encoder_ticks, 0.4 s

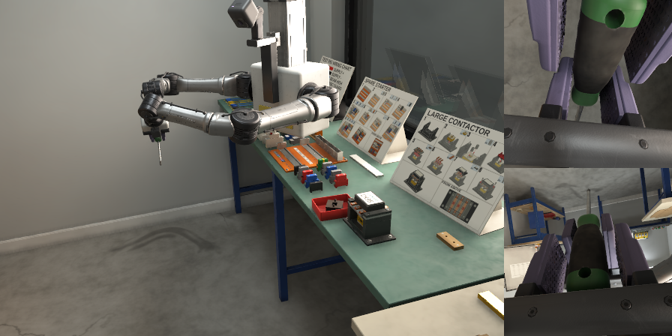R joints 94 52 -83 108 99 -52 -5, 562 -153 239, 37 63 -68, -87 50 0, 50. L joints 88 -1 -70 54 110 -89 -63, 577 -126 218, -30 -52 -80, -87 49 0, 30. Torso joints 265. Base. Camera 1306 1353 763, -57 -72 -40, -76 64 -7
3114,2643,1106,3274,3173,1458,1990,50,3048,2037,1252,2664,3298,1039,1337,30,265,0,0,2048

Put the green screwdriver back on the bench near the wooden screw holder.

3123,2666,1119,3283,3195,1439,1978,50,3049,2037,1252,2663,3298,1039,1337,1,265,0,0,2048
